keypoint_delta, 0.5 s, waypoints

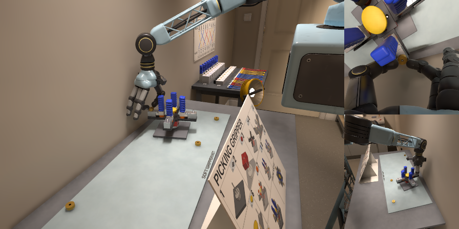R -111 381 891, -1 100 0, -71 0 -70, 16, tips 0 -19 159, 30 104 173, 0 20 160, -30 99 174. Camera 505, -2 43 90, 100 4 0

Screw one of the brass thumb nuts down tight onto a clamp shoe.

R500500499504501504497500497t500497500i500501499m500502500r500502499
